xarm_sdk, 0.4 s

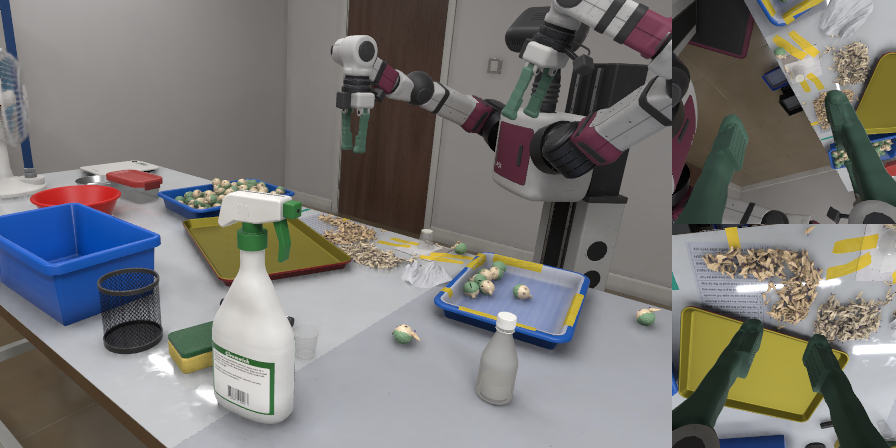R 526 38 224, 0 0 -100, -42 91 0, 37. L 237 264 337, 16 -25 -95, 82 57 -1, 68. Camera 704 1179 402, -12 -94 -31, -99 11 5
right.set_servo_cartesian([526.3, 38.4, 223.9, 179.9, 0.0, -154.9])
right.set_gripper_position(314)
left.set_servo_cartesian([236.9, 263.8, 337.5, -179.2, 17.5, 125.0])
left.set_gripper_position(578)

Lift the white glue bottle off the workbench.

right.set_servo_cartesian([525.2, 38.2, 223.9, 179.9, 0.0, -203.7])
left.set_servo_cartesian([310.4, 289.3, 316.7, -167.8, 20.8, 141.4])
